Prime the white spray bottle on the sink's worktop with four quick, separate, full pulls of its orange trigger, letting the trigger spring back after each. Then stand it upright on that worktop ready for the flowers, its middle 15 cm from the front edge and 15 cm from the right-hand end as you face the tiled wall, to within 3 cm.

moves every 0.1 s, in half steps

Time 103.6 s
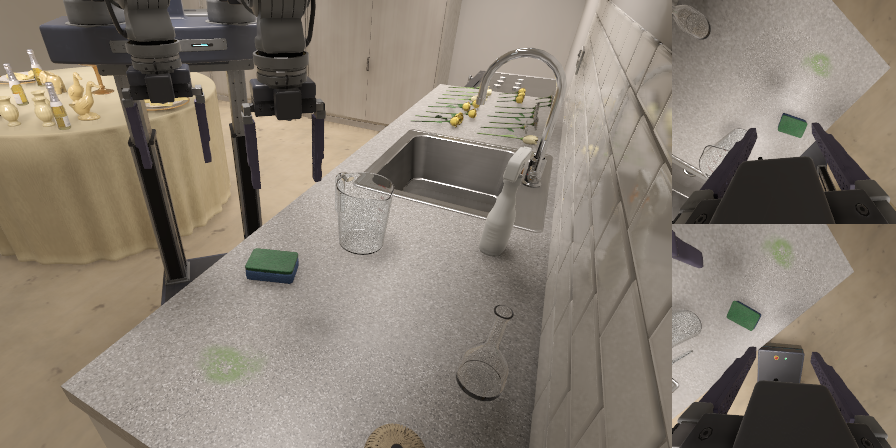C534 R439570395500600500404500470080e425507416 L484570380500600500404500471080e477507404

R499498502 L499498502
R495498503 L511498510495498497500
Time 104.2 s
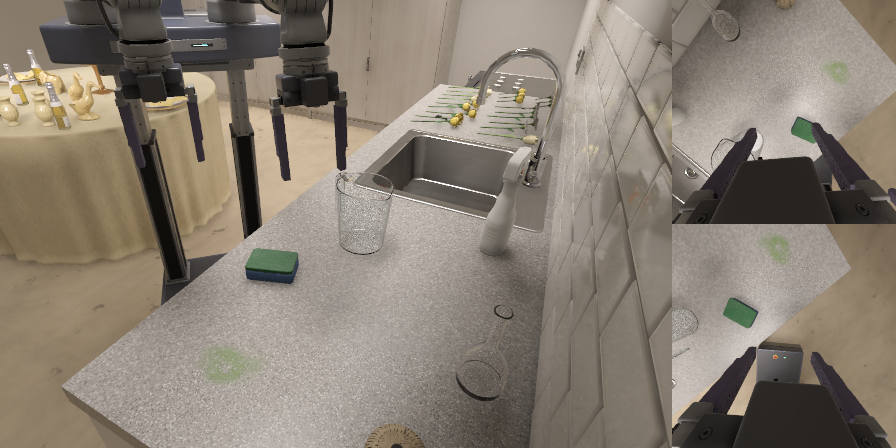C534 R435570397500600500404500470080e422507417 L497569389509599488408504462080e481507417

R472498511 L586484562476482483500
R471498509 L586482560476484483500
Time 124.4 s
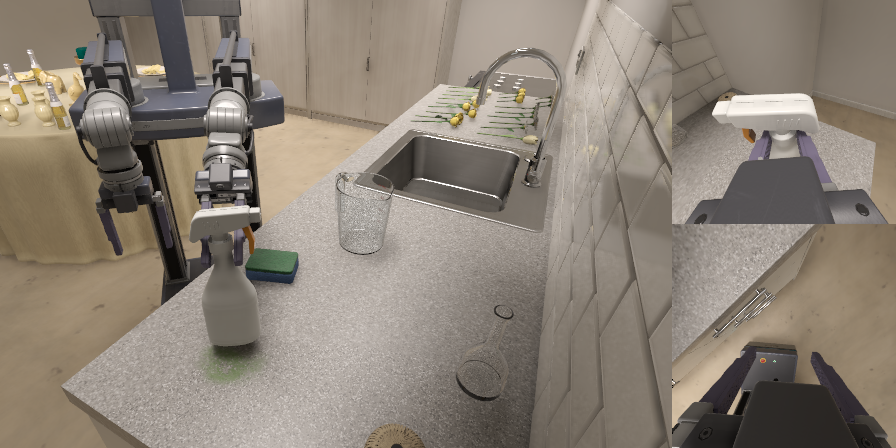C534 R409621404500600500404500470080e398558427 L461590354510550414401500489033e452558434

L447508465506510501500
L461508474506508501500
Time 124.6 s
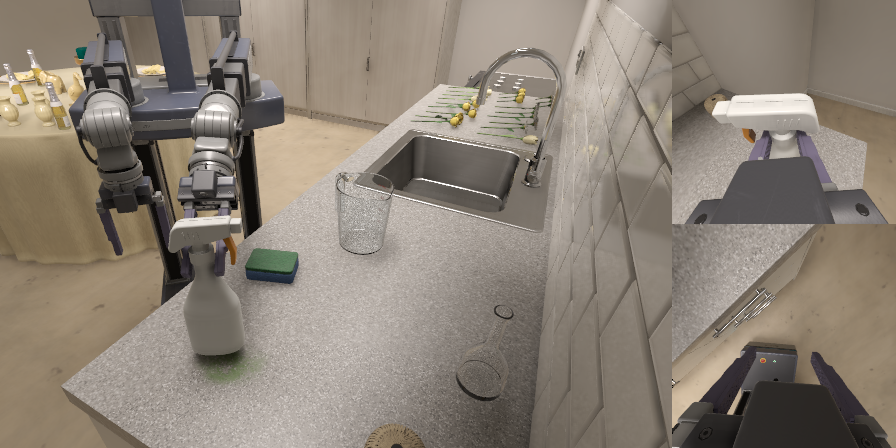C534 R409621404500600500404500470080e398558427 L456591350507552415400500492033e449558429

L473506482506506501500
L485504487
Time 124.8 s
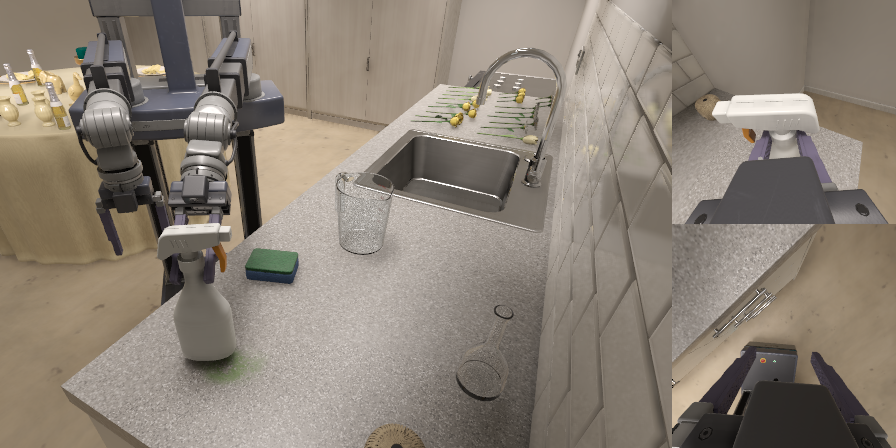C534 R409621404500600500404500470080e398558427 L454592348505554416400500494033e447558426

L494504491504502499500
L499508494506500501500
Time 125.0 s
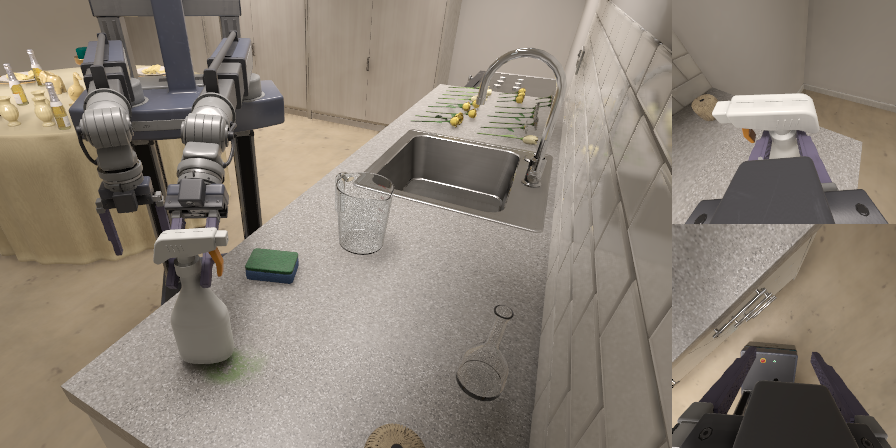C534 R409621404500600500404500470080e398558427 L453593347505555417400500494033e447558424

L501508494506500501500
L499506494506500501500
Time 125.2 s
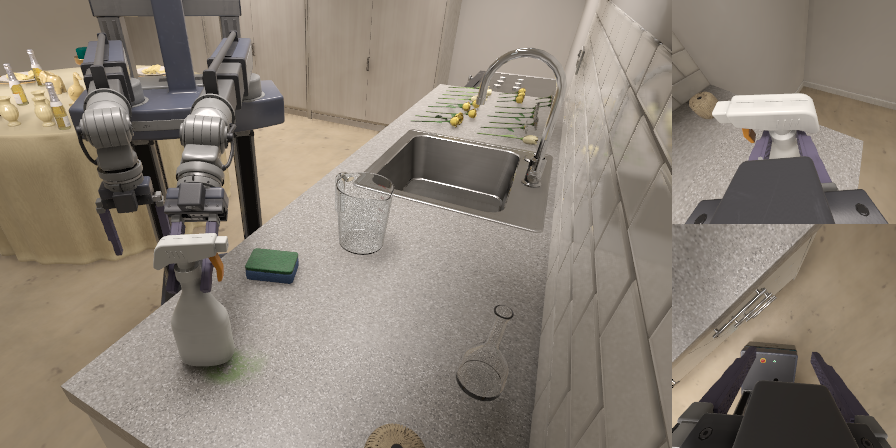C534 R409621404500600500404500470080e398558427 L453594346505557418400500494033e447558422

L500502498
hold
hold
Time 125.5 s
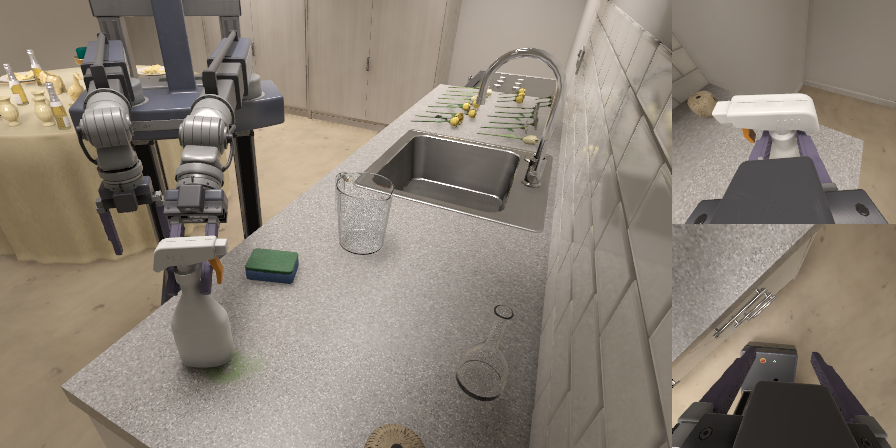C534 R409621404500600500404500470080e398558427 L453595346505558419400500494033e447558421

hold
L500496502500500500500
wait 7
L500498502500500500510
L500498502500500500507
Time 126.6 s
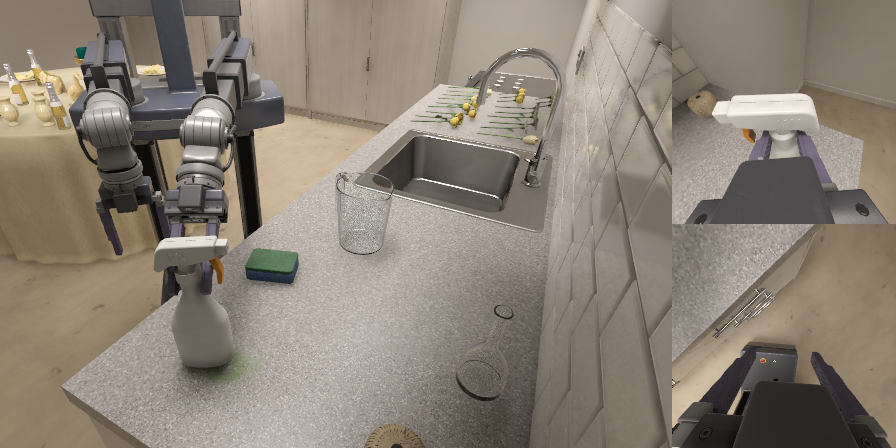C534 R409621404500600500404500470080e398558427 L454595346504558419400499494033e448558422

hold
hold
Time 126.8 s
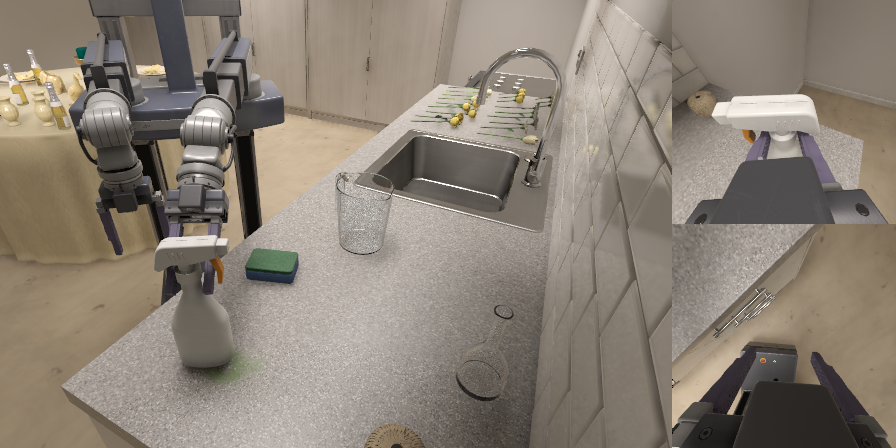C534 R409621404500600500404500470080e398558427 L454595346504558419400499494042e448558422

L499498504
L498500517
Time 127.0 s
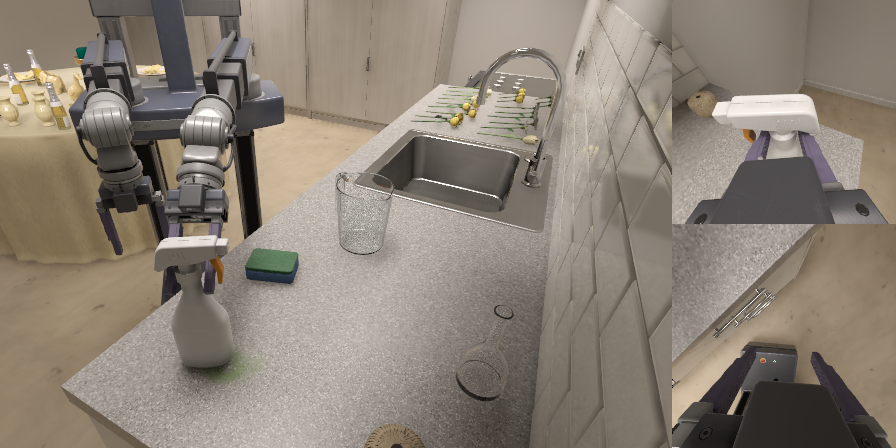C534 R409621404500600500404500470080e398558427 L454595346504558419400500494040e448558422

L496500534502500500500
L497500556
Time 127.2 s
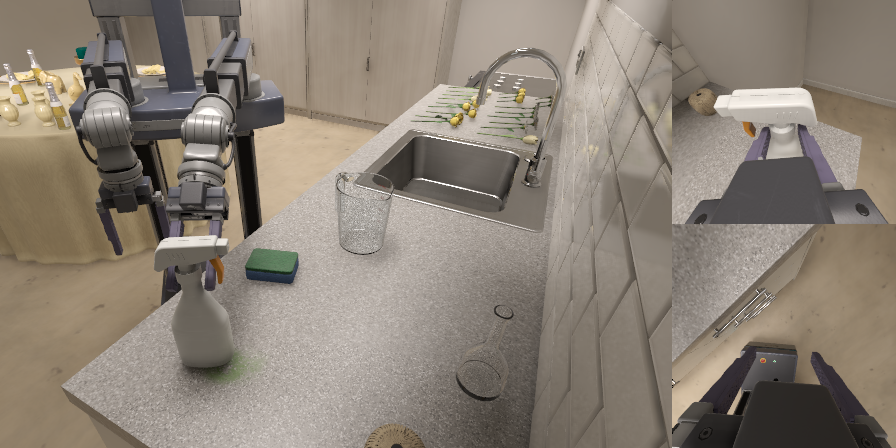C534 R409621404500600500404500470080e398558427 L453595349504559419400500494040e447558425

L496496573
L495494583498500499500
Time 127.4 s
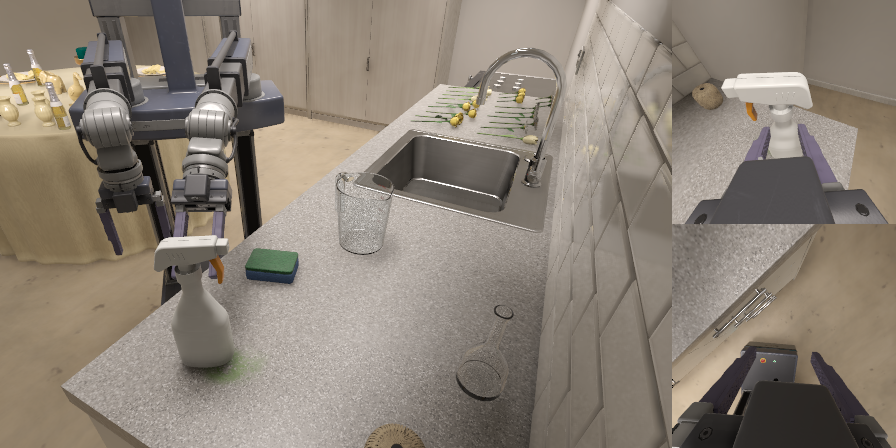C534 R409621404500600500404500470080e398558427 L453595356505559419400500494040e447558432

L495490583496500499540
L494486579494500499500
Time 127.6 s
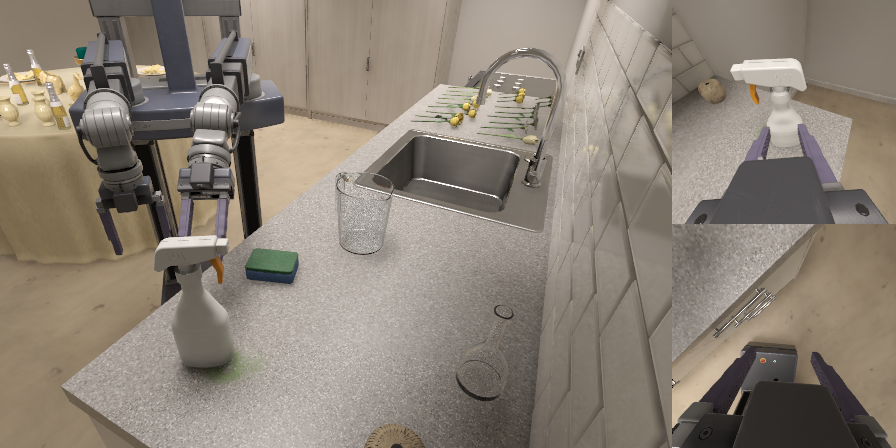C534 R409621405500600500404500470080e398558427 L452594365505557418400500494040e446558441

L496484571492500500500
L496484554492500500500
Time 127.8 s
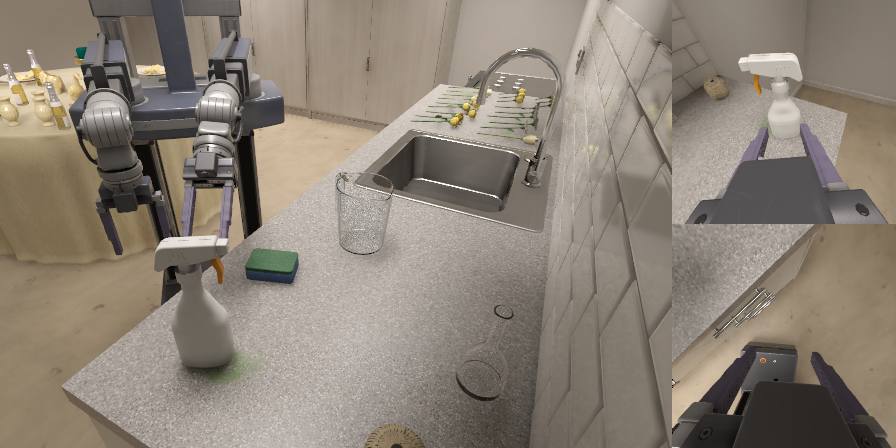C534 R409621405500600500404500470080e398558427 L452593373505555417400500494050e445558450

L497488538
L498494519
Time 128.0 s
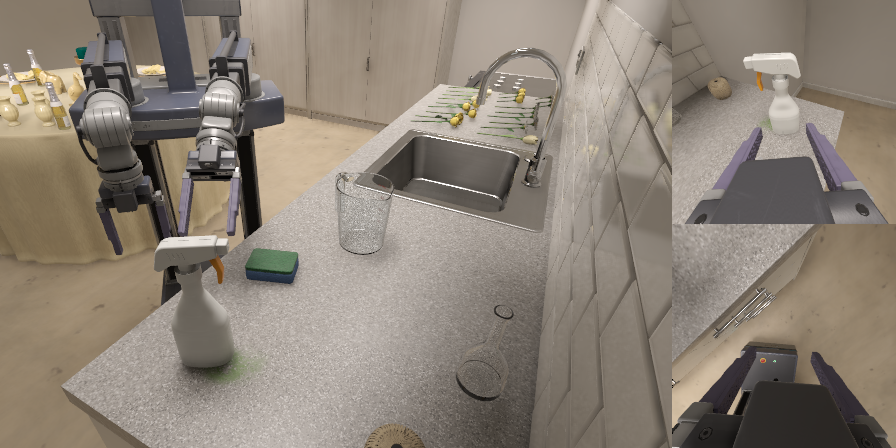C534 R409621405500600500404500470080e398558427 L451591377505553415400500494068e445558455

hold
L500498500500500500500
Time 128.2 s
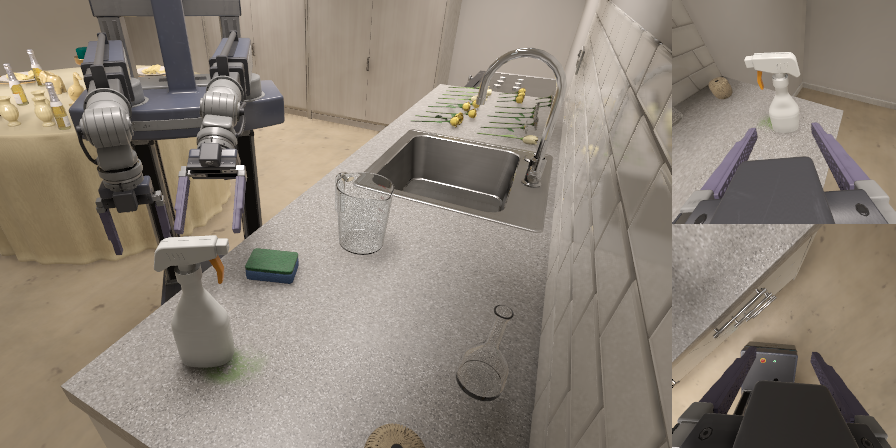C534 R409621405500600500404500470080e398558427 L452591378505553415400500494080e445558456

hold
hold
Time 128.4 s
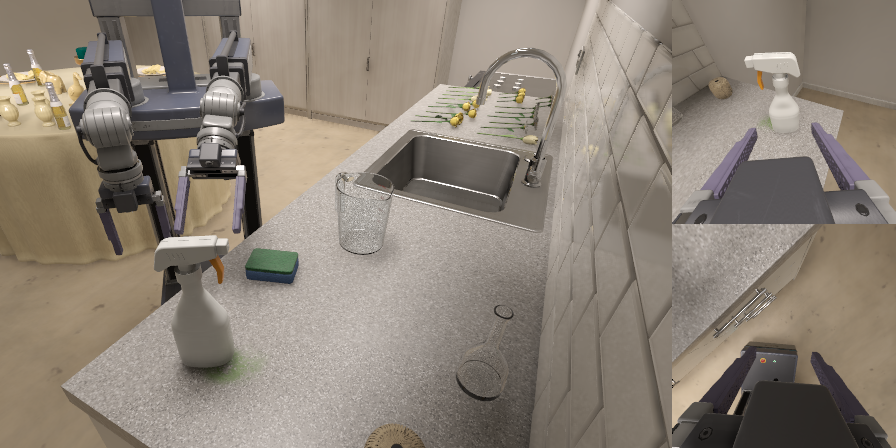C534 R409621405500600500404500470080e398558427 L452591378505553415400500494080e445558456

hold
hold
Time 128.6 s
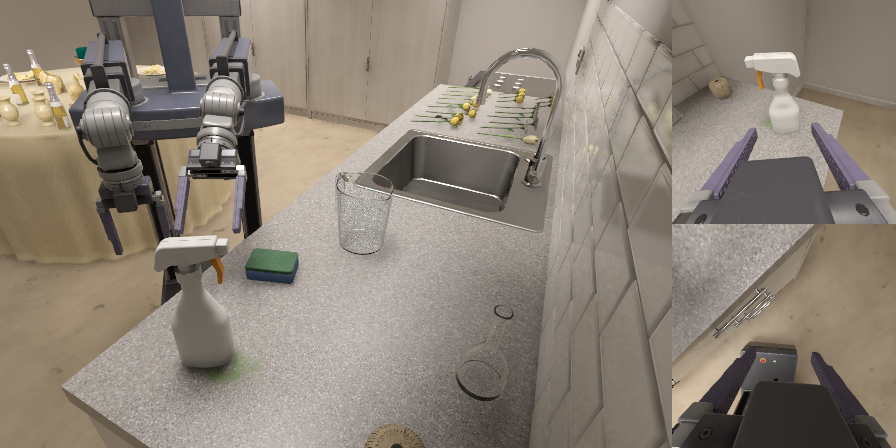C534 R409621405500600500404500470080e398558427 L452591378505553415400500494080e445558456

hold
hold
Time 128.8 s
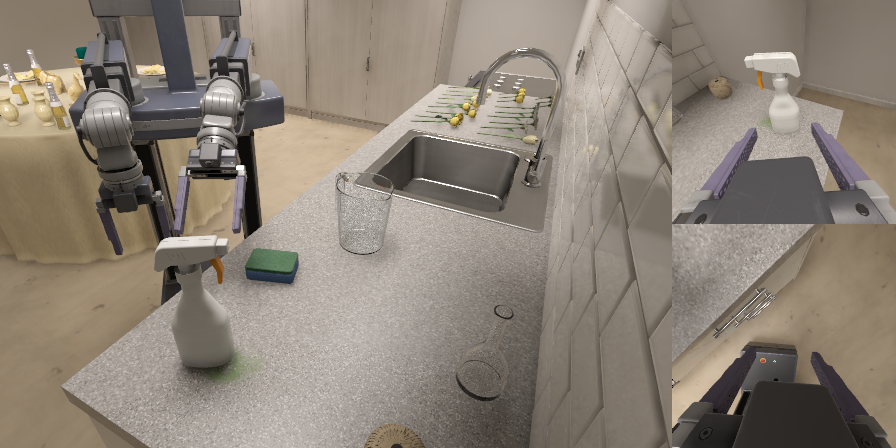C534 R409621405500600500404500470080e398558427 L452591378505553415400500494080e445558456

hold
hold
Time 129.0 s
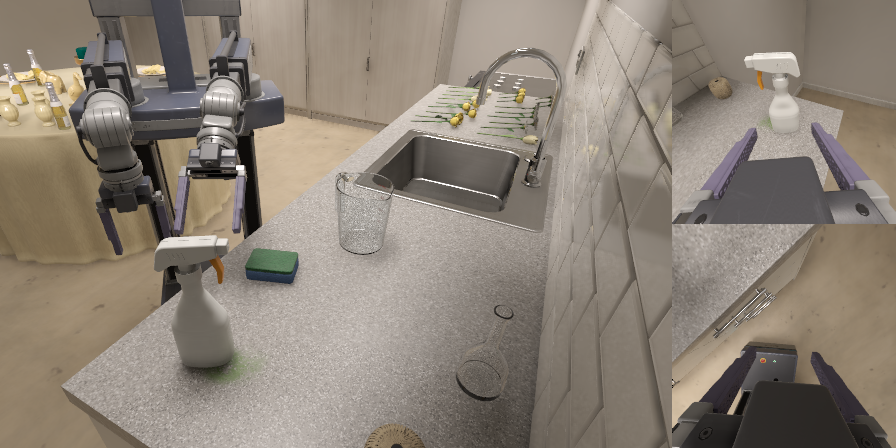C534 R409621405500600500404500470080e398558427 L451591378505553415400500494080e445558456

done
